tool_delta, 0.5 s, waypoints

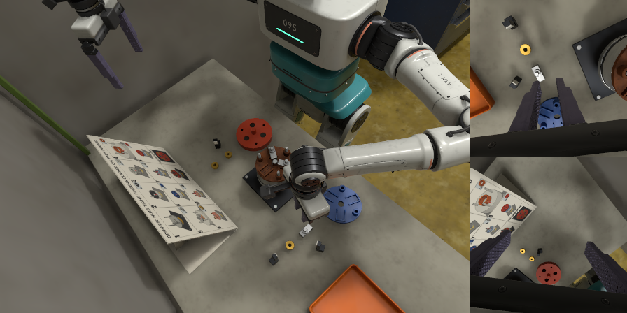R -381 504 606, 0 100 0, 23 0 97, 128. L 55 752 250, 0 100 0, -37 0 93, 27. Base. Camera 866, -14 86 49, 99 16 0

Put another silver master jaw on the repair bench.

R500500500 L481609441500500567500
